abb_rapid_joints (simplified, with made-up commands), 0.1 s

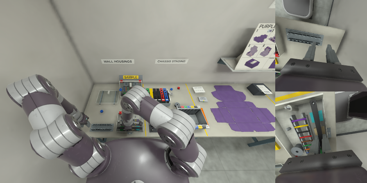R joints -49 35 42 93 -4 10 -37, 283 65 44, 1 -1 -100, -100 -1 -1, 13. L joints 42 17 42 109 1 12 -42, 278 383 118, 0 -1 -100, 0 100 -1, 37. Torso joints 796. Base. Head 0 52. Camera 18 3 845, 62 0 -78, 0 -100 0
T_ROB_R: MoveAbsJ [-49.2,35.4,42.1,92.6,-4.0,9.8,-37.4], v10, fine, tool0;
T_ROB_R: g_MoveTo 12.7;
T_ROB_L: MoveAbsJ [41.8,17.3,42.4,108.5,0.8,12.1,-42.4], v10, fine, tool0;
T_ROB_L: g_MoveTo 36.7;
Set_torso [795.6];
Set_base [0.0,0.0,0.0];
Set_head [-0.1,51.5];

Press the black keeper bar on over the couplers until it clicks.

T_ROB_R: MoveAbsJ [-49.0,35.0,41.9,92.9,-2.9,9.9,-38.6], v20, fine, tool0;
T_ROB_R: g_MoveTo 0.0;
T_ROB_L: MoveAbsJ [41.8,17.3,42.5,108.6,0.8,11.9,-42.4], v20, fine, tool0;
Set_torso [796.5];
Set_base [0.2,-0.2,0.0];
